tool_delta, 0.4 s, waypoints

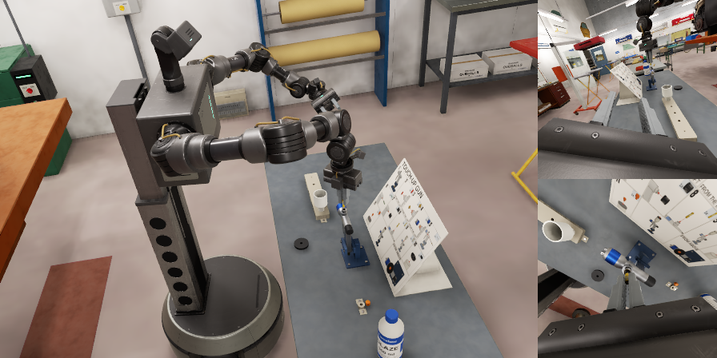R 118 1018 1183, 1 100 0, 81 -1 -58, 7. L 142 999 1713, 24 -1 -97, -85 47 -22, 41. Base. Camera 1967, -7 61 79, 99 12 0

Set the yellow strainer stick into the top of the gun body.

R500500510500500500493 L499500501500500499500 B500500500
